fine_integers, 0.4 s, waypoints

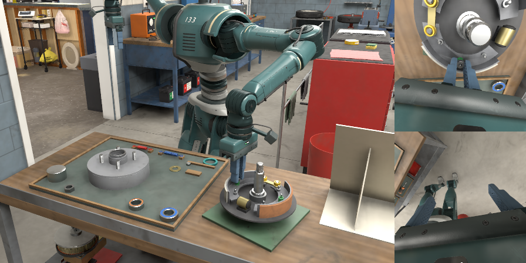R 302 -286 1188, 0 0 -100, 0 -100 0, 110. L 283 594 956, 0 0 -100, 95 32 0, 15. Base. Camera 810 1270 1444, -47 -79 -39, -86 51 0
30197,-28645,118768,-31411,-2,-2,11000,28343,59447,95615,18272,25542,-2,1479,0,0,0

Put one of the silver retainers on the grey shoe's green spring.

30201,-28647,118773,-31411,-1,-2,11000,28348,59450,95515,18296,25547,-7,3025,0,-4,0
